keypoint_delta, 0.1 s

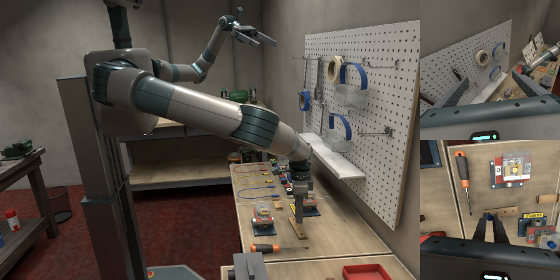R 275 620 872, 0 100 0, 22 0 97, 17. L 259 7 1355, 63 46 -63, -71 0 -71, 128. Base. Camera 700, -3 32 95, 100 9 0

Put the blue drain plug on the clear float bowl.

R465454521508500514488500482 L500500500500500501500500501 B500500500
